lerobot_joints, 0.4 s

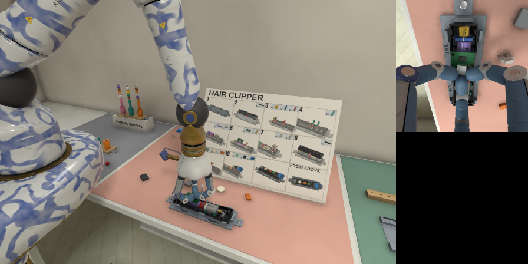R joints 53 43 -5 124 15 14 -41, 259 -305 42, 0 0 -100, 87 -50 0, 5, tips 0 -15 133, 12 7 133, -2 1 131. Torso joints 579. Base. Camera -147 -520 467, 81 40 -44, 44 -90 -2
{"j1.pos": 52.8, "j2.pos": 42.7, "j3.pos": -4.8, "j4.pos": 124.2, "j5.pos": 14.8, "j6.pos": 13.6, "j7.pos": -40.9, "grip.pos": 4, "thumb_x.pos": 0.0, "thumb_y.pos": -14.9, "thumb_z.pos": 133.3, "index_x.pos": 11.9, "index_y.pos": 7.3, "index_z.pos": 133.0, "middle_x.pos": -2.4, "middle_y.pos": 1.3, "middle_z.pos": 130.8, "t1.pos": 578.8, "forward.pos": 0.0, "left.pos": 0.0, "turn_left.pos": 0.0}

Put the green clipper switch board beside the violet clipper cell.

{"j1.pos": 53.6, "j2.pos": 45.1, "j3.pos": -5.0, "j4.pos": 118.4, "j5.pos": 14.4, "j6.pos": 23.3, "j7.pos": -44.4, "grip.pos": 0, "thumb_x.pos": 0.0, "thumb_y.pos": -10.7, "thumb_z.pos": 130.9, "index_x.pos": 8.4, "index_y.pos": 1.8, "index_z.pos": 129.8, "middle_x.pos": -2.5, "middle_y.pos": 1.4, "middle_z.pos": 131.2, "t1.pos": 578.2, "forward.pos": 0.0, "left.pos": -0.1, "turn_left.pos": 0.0}
